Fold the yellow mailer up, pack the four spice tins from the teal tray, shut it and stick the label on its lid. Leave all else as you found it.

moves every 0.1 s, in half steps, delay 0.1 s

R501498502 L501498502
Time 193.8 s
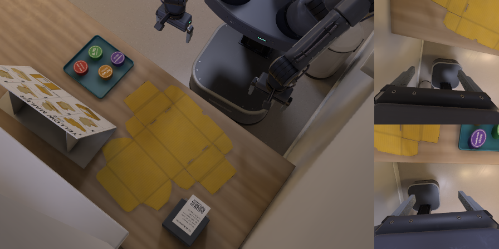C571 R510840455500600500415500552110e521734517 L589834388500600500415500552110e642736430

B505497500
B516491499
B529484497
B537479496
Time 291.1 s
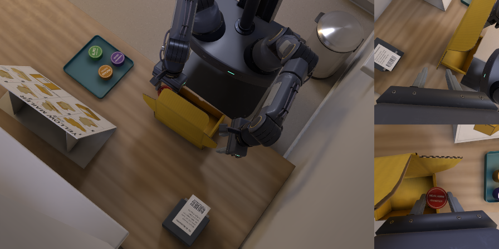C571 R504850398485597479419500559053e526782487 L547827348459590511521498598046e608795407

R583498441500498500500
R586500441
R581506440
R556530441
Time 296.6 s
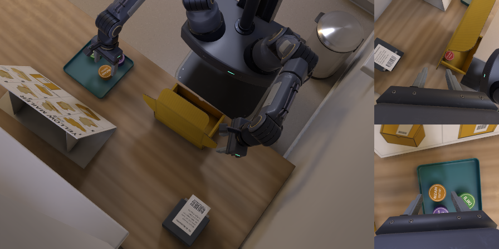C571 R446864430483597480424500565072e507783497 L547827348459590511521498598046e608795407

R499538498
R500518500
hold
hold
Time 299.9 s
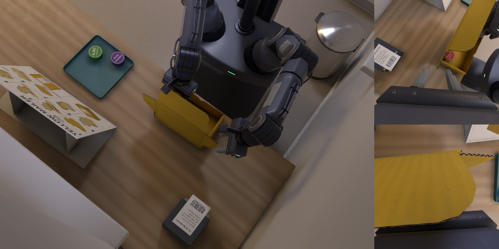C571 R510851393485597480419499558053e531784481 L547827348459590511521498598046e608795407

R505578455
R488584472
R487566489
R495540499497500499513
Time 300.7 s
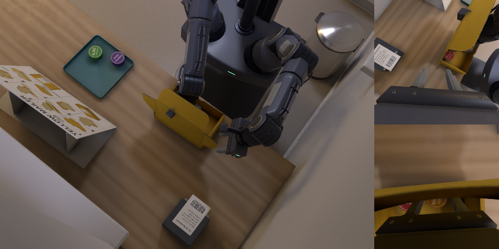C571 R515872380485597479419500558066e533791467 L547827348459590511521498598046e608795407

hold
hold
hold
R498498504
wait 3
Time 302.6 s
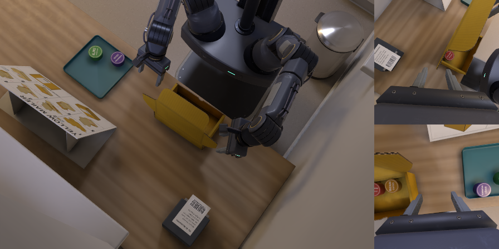C571 R485851417483597480424500565072e519780501 L547827348459590511521498598046e608795407

R409512566
R410514563503504501500
R407516563501506502500
R410514561500506500500
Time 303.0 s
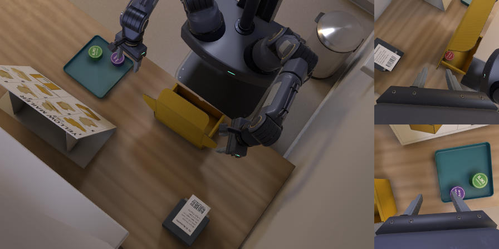C571 R465854431483597481426500567072e513780509 L547827348459590511521498598046e608795407

R408514564500504500500
R407514563500504500500
R408514560501506502500e485504479
R415514556e485506474
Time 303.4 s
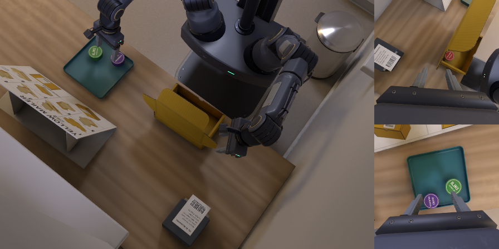C571 R445858445483597482428501570072e509781510 L547827348459590511521498598046e608795407

R446508539e487504482
R483502515
R501498502498502501500
hold
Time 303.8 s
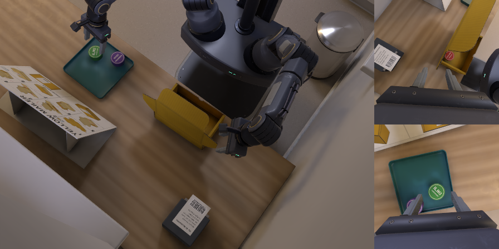C571 R435859451482597482429500571072e507782507 L547827348459590511521498598046e608795407

R500502500500500500500
R498530497
R494556494
R495556496
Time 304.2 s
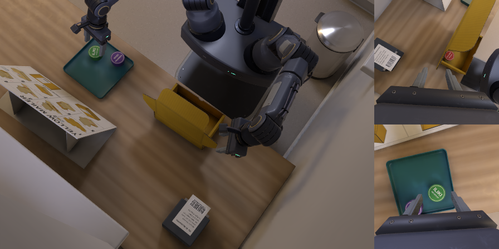C571 R435864450482597482430500571072e506782505 L547827348459590511521498598046e608795407

R497540499
R501520502
hold
hold
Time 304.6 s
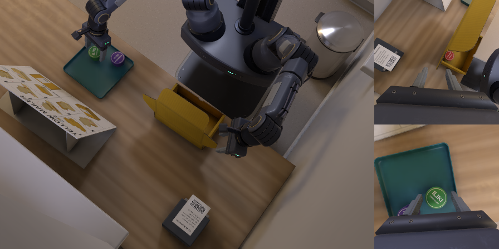C571 R434872450482597482430500571072e504784501 L547827348459590511521498598046e608795407

R501498502500500500468
hold
hold
hold
hold
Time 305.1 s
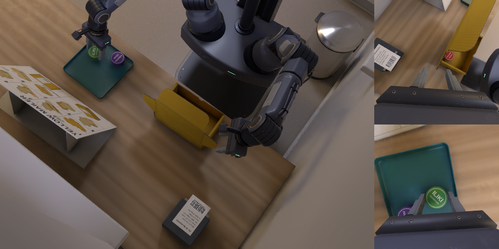C571 R434872450482597482430500571054e504784501 L547827348459590511521498598046e608795407

hold
R501490502
R503454501
R504424502
R503440505
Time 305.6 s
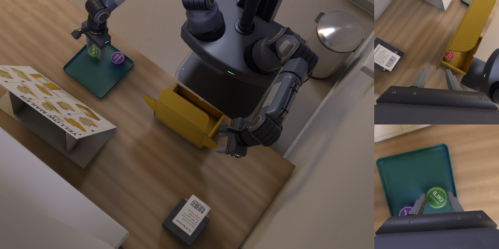C571 R434868450482597482430500571053e505783503 L547827348459590511521498598046e608795407

R502478503
R500498500
hold
R508498498
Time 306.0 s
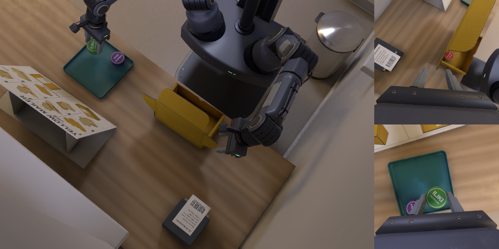C571 R434860450482597482430500571053e506782505 L547827348459590511521498598046e608795407

R538492477
R568484457500496500500
R584482450
R587482448500496500500
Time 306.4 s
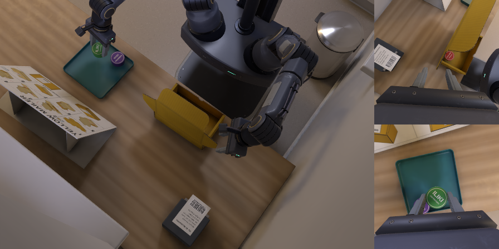C571 R442859445482597482429500570053e508782507 L547827348459590511521498598046e608795407

R586482449500496500500
R587482448500496500500
R586482449500496500500e522496489
R586482446500494500500e524496481
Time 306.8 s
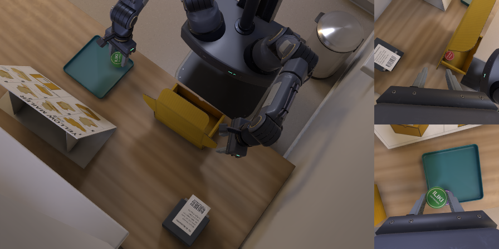C571 R460855434482597482427499568053e512780509 L547827348459590511521498598046e608795407

R583484448499494498500e522496478
R585484447499496498500
R583486448500496500500
R585488447500494500500
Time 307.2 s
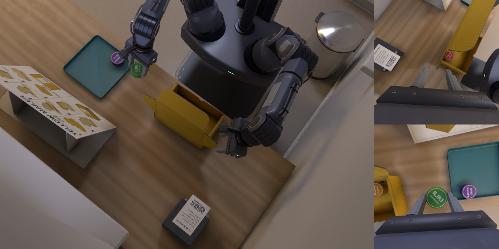C571 R479852422483597481425500566053e517780505 L547827348459590511521498598046e608795407

R586492446500490500500
R584496445499490498500
R584498442499492498500
R584498442498492501500
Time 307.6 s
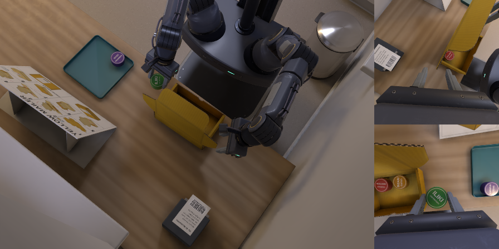C571 R498850409484597480421500561053e523780497 L547827348459590511521498598046e608795407

R583498443498494501500
R584500442
R583500443
R580504447e548520448
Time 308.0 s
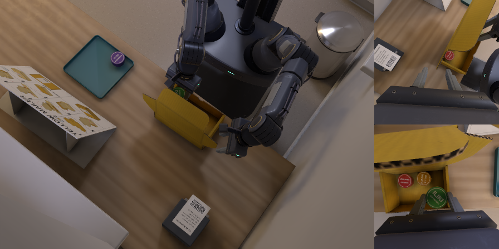C571 R516850396485597479419500558053e531782486 L547827348459590511521498598046e608795407

R568528454
R551554465
R528578481
R510588497
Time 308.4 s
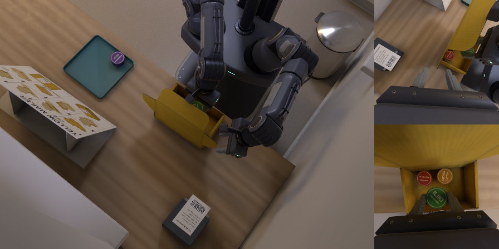C571 R531857386485597479419499558053e540786475 L547827348459590511521498598046e608795407

R499566503
R498538504500500500513
R499516503
R499502503
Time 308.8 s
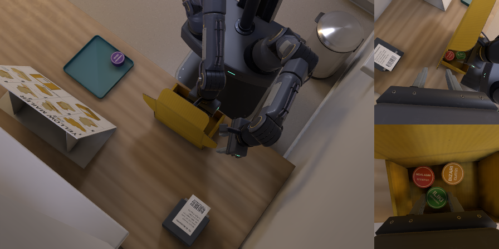C571 R532872385485597479419500558053e542788471 L547827348459590511521498598046e608795407

hold
hold
hold
R499450503
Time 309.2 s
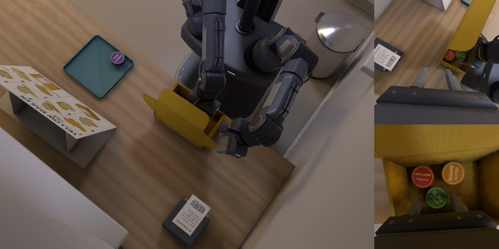C571 R532872385485597479419499558066e542788471 L547827348459590511521498598046e608795407

R496404505499500498506
R474404527
R448432550
R429462568501502502500
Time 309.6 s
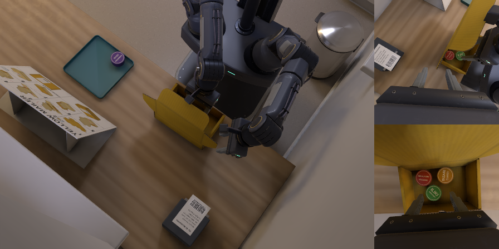C571 R528856389485597479419500558072e539785477 L547827348459590511521498598046e608795407

R418482577
R414492582500502500500
R417494580500504500500
R416494581
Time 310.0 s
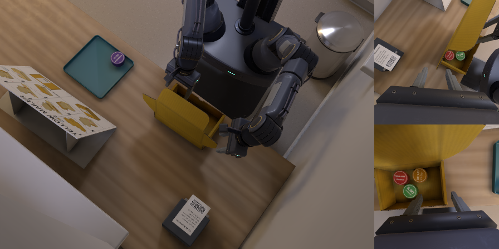C571 R511852405485597479419500559072e529780492 L547827348459590511521498598046e608795407

R416494578500502500500
R414498578500504500500
R415504572
R411510570503504501500
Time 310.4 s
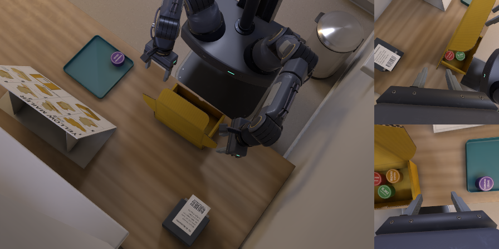C571 R492851422484597479421501561072e518779508 L547827348459590511521498598046e608795407

R408516564
R406522561500504500500
R408524560500504500500
R407524563501504502500
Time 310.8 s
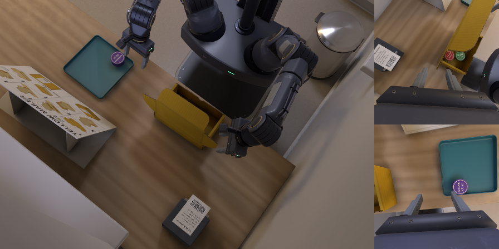C571 R472856435484597480422501563072e513781516 L547827348459590511521498598046e608795407

R411520558499504503500
R447512536e500498493
R482502513e504498491
hold
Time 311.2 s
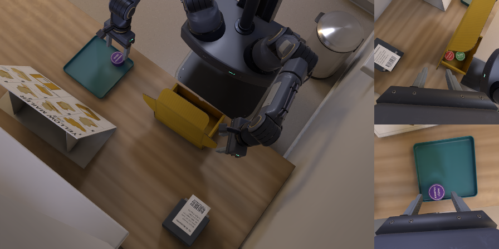C571 R457859445483597480424500565072e511781518 L547827348459590511521498598046e608795407

R503498501
R503504501
R498532497
R494556494
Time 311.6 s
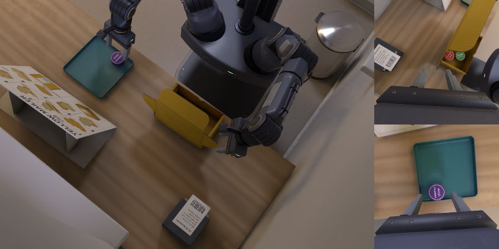C571 R457861445483596480424500565072e511781517 L547827348459590511521498598046e608795407

R495556496
R499540498500500500500
R500520500
hold
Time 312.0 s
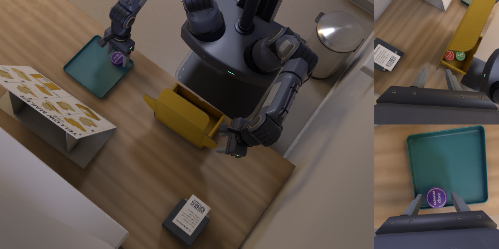C571 R456871444483597481424500565072e511781510 L547827348459590511521498598046e608795407

hold
R501496502500500500468
R501498502
hold
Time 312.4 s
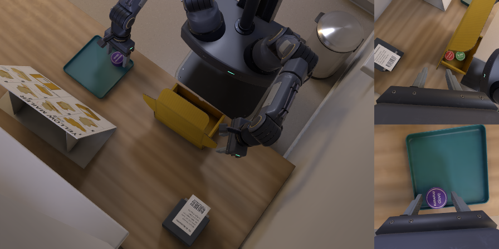C571 R455872444483597481424500565072e511781509 L547827348459590511521498598046e608795407

hold
hold
hold
R501490502
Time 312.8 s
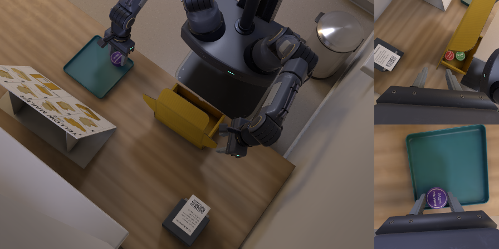C571 R455872444483597481424500565053e511781509 L547827348459590511521498598046e608795407

R502456503
R505424504
R505440504
R501478502
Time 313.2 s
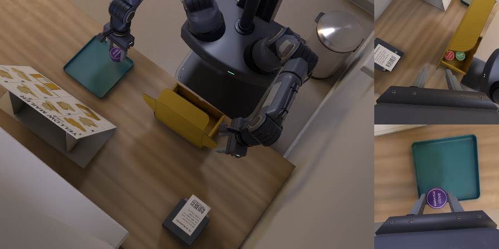C571 R456861444483597480424500565053e511781514 L547827348459590511521498598046e608795407

hold
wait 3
R503498501
hold
hold
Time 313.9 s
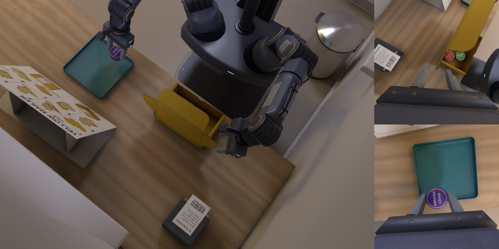C571 R456860444483597481424500565053e511781515 L547827348459590511521498598046e608795407

hold
R540488478
R580476454500498500500
R592472447500496500500
R592474447500496500500
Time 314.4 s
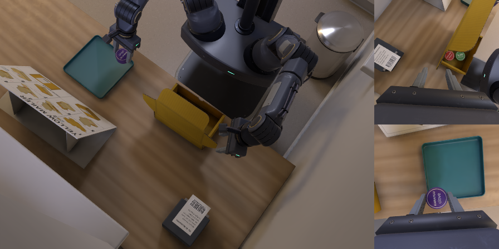C571 R464858439483597481423500564053e512781516 L547827348459590511521498598046e608795407

R594474446500496500500
R591474445499496498500
R587478439499496498500e533494457
R581484433500496500500
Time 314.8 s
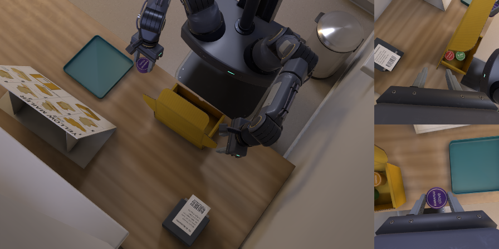C571 R484853427484597480422500562053e515780512 L547827348459590511521498598046e608795407

R577492426500496500500
R570496423499494498500
R572498422
R574502425498496501500
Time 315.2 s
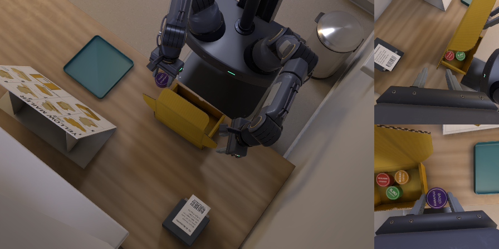C571 R501851410485597480419499559053e524779498 L547827348459590511521498598046e608795407

R570524437
R556550457
R533578478
R509590495
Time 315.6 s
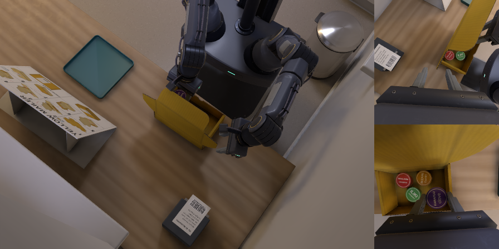C571 R516856396484597480419499558053e532782485 L547827348459590511521498598046e608795407

R498570504499500498500
R499538505499500498513
R500516504
hold
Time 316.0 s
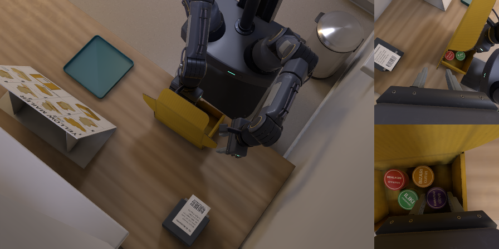C571 R517871396485597479419500558053e533784480 L547827348459590511521498598046e608795407

hold
hold
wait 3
R498498501
Re508500498
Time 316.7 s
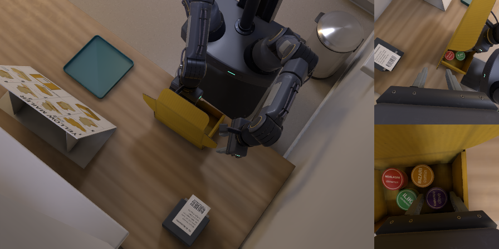C571 R517872396485597479418500558066e533784480 L547827348459590511521498598046e608795407

hold
hold
hold
R499448503
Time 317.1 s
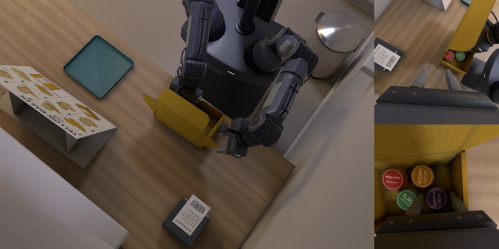C571 R517872396485597479418500558066e534784480 L547827348459590511521498598046e608795407

R498400504498496501479
R485388514496482505500
R469398523493468509500
R457414530490456511500
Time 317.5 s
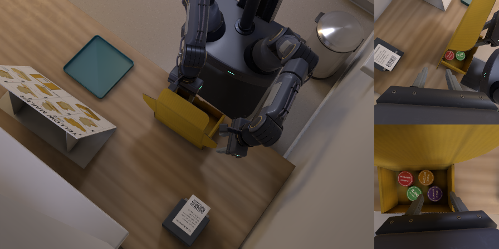C571 R515853397485596476413499550066e531781487 L547827348459590511521498598046e608795407

R452430533487450513500
R451434534488446514500
R452436533488446514500
R451440527488446512500
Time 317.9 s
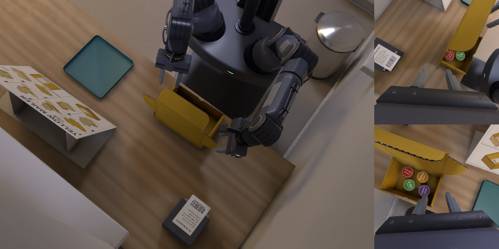C571 R504837404488592462401493514045e521779503 L547827348459590511521498598046e608795407

R451446520491446508500
R460466499497456502500
R469486479501468497500
R473494470503470493500
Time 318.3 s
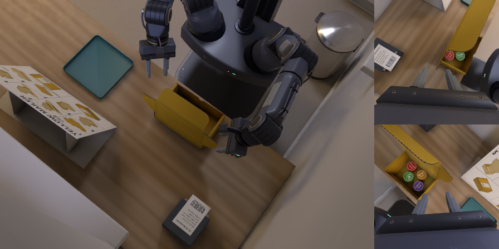C571 R495828406500589455403489479045e514780510 L547827348459590511521498598046e608795407

R470494469503470493500
R461498458505466490500
R454500443508460486500
R463502454507468489500
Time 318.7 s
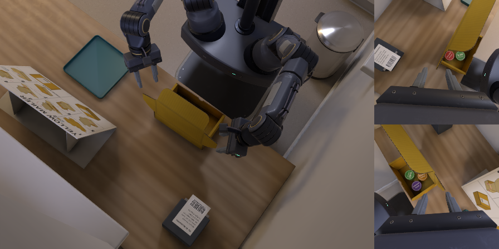C571 R487827397517590460411497455045e511783494 L547827348459590511521498598046e608795407

R484502481
hold
hold
hold
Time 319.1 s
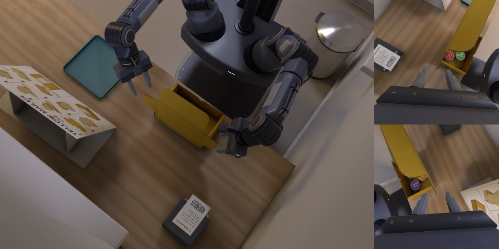C571 R483827393525590465416502446045e506788481 L547827348459590511521498598046e608795408

R500500500500500500500
R503504501500498500495 L499502503500504500494
R511518498498488501500 L493518511499512503500
R516532495498480501500 L487534517499520503500
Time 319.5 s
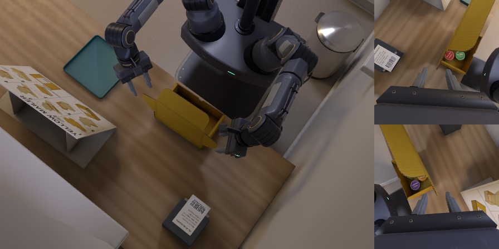C571 R484828392525590465417502445045e506788481 L547828348459590512523498597046e608795407

R519538493498478501500 L484538519497524502500
R517536494498480501500 L484536516497524502500
R511520498498488501500 L491520512498514501500
hold
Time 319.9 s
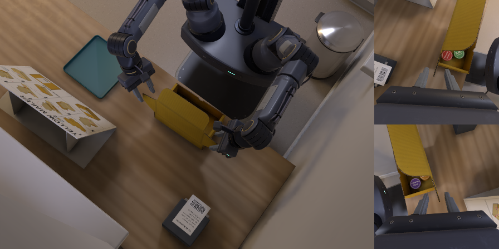C571 R487836391530590468426500432040e505789480 L543836351460590517539500592040e609795407

hold
R501500502500500500460 L501498502500500500460
R501500502 L501498502
hold
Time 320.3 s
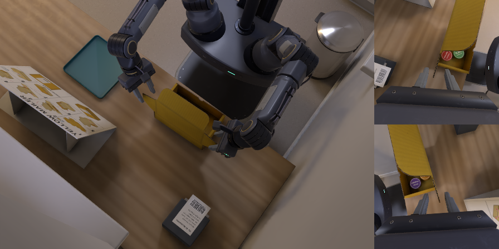C571 R487836391530590468427500432040e505789480 L543836351460590517540500592040e608796407

hold
hold
R501498502
hold
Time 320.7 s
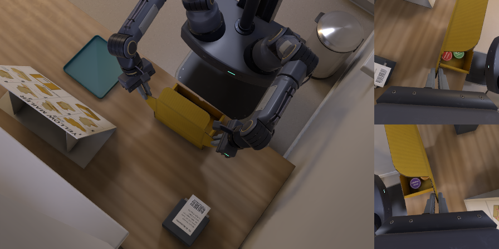C571 R488836391530590468427500432004e505789480 L543836352460590518540500592003e608796407

hold
hold
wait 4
Re489504502
Re478506506
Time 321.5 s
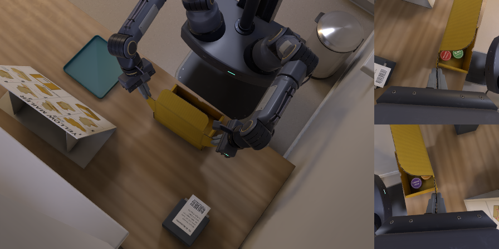C571 R488836391530590468427500432002e505789480 L543836352460590518540500592002e608796407

Re475508508
Re474508507
Re474510507
Re477508509 L501498502500498500500
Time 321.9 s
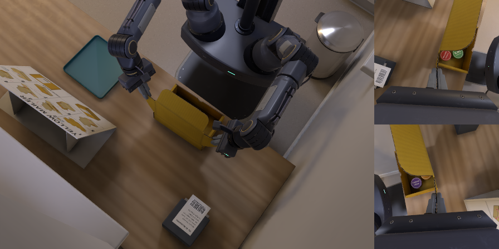C571 R488836391530590468427500432002e500791482 L543836352460590518540500592002e608796407

R508498509498516501500 L506498510498482501500
R516498516497534499500 L510500520497466502500
R519500516496542500500 L510500524497458502500
R519500512498544501500 L506500522498456501500
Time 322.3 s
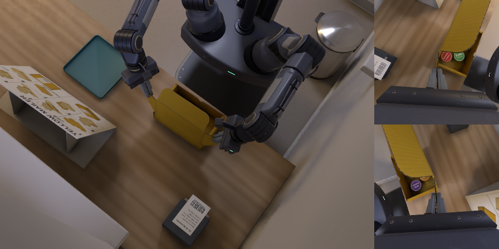C571 R490836392523590462417499445002e500789488 L544836354456589509524502597002e613791412

R517498509498542501500 L502500520500458500500
R516500507497542499500 L499500517501458502500
R516500504497544499500 L498500515501458502500
R515500502497544499500 L495500515499458503500
